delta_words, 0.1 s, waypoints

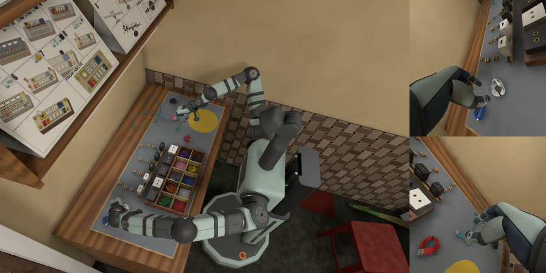R -26 1062 869, -1 100 -1, -98 -1 22, 14, tips 13 21 104, 13 58 105, 5 37 63, -8 34 56. L -276 1139 372, 1 100 1, 48 1 -88, 16, tips 12 -20 105, 13 -59 105, 5 -37 62, -8 -34 55. Base. Camera 1224, 8 81 58, 99 -10 0

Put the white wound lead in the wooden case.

R away 1 tipaway 0 open 1t500499500i500500500m500500500r500500499 L right 10 down 40 tipaway 0 close 1t500500500i499500500m501500500r500500499 B500500500
